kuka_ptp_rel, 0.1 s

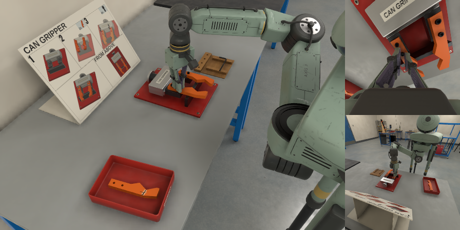R joints 74 111 -77 109 114 -94 55, 654 -112 81, 0 1 -100, -29 -96 -1, 9. Torso joints 590. Base. Camera 185 507 712, 44 -55 -71, -79 -62 -2

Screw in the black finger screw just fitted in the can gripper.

PTP_REL {A1 -0.48, A2 -2.10, A3 1.29, A4 -0.06, A5 -1.50, A6 -1.95, A7 -10.87}
GRIP(23.7)
